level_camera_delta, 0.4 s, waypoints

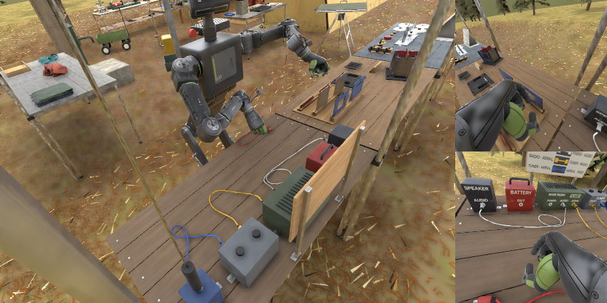R 118 751 1018, 42 89 16, 24 6 -97, 10, tips 17 29 107, 18 65 108, 6 44 74, -10 40 66, -21 39 59. L 425 559 1181, 12 88 -45, -96 0 -27, 10, tips 17 -29 106, 17 -65 108, 6 -44 74, -10 -40 66, -22 -40 59. Base. Camera 827, -7 65 76, 99 11 0

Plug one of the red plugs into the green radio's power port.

R519524583496464495500t500500500i500500500m500500499r500500501l499500500 L500500500500500500501t500501501i500500500m500500501r500500500l500500499 B500500500
